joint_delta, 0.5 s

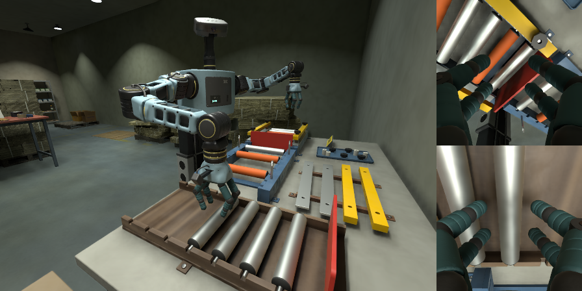R joints 65 68 -74 83 -98 81 2, 488 -434 70, 0 0 -100, -98 -21 0, 46, tips 19 -31 131, 19 31 130, -19 31 131, -19 -31 131. L joints 114 99 -94 122 -83 108 -14, 333 420 260, 0 0 -100, 78 -62 0, 40, tips 19 28 131, 19 -28 131, -19 -28 131, -19 27 131. Torso joints 810. Base. Camera 814 -773 379, -65 70 -28, 74 67 -3

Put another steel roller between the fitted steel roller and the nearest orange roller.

R499499499504498499505501t500501500i500500500m500500500r500500500 Lt500500501i500500500m500500500r500500500 B500500500
